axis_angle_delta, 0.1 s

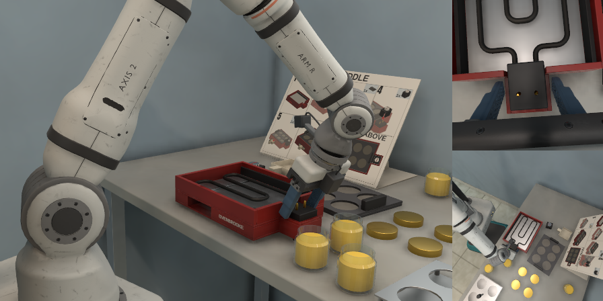R 476 -157 56, 10 43 -90, 97 -24 -1, 64. Base. Camera -349 -590 414, 78 58 -26, 60 -80 2

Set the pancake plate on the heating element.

position: 0.0 0.0 1.0; rotation: 0.87 0.48 0.11 0.1
